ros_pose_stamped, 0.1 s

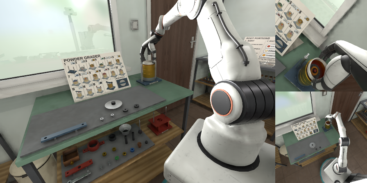R 699 -394 184, -1 0 -100, 100 -6 -1, 85, tips 22 13 177, 34 119 178, 9 120 178, -14 61 79, -31 59 72. Base. Camera 56 403 392, 63 -64 -43, -73 -68 -6
pose: {position: {x: 0.6985, y: -0.3938, z: 0.1845}, orientation: {x: -0.730, y: -0.684, z: 0.002, w: 0.002}}
gripper: {position: 0.0849}
thumb: {thumb_x: 0.0218, thumb_y: 0.0131, thumb_z: 0.1767}
index: {index_x: 0.0335, index_y: 0.1188, index_z: 0.1782}
middle: {middle_x: 0.0090, middle_y: 0.1199, middle_z: 0.1777}
ring: {ring_x: -0.0139, ring_y: 0.0612, ring_z: 0.0792}
little: {little_x: -0.0310, little_y: 0.0593, little_z: 0.0721}
base: {forward: 0.0000, left: 0.0000, turn_left: 0.000}

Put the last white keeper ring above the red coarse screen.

pose: {position: {x: 0.6987, y: -0.3940, z: 0.1822}, orientation: {x: -0.731, y: -0.682, z: 0.004, w: 0.002}}
gripper: {position: 0.0699}
thumb: {thumb_x: 0.0226, thumb_y: 0.0291, thumb_z: 0.1757}
index: {index_x: 0.0329, index_y: 0.1118, index_z: 0.1772}
middle: {middle_x: 0.0091, middle_y: 0.1108, middle_z: 0.1761}
ring: {ring_x: -0.0141, ring_y: 0.0616, ring_z: 0.0789}
little: {little_x: -0.0305, little_y: 0.0593, little_z: 0.0721}
base: {forward: 0.0001, left: 0.0002, turn_left: 0.000}
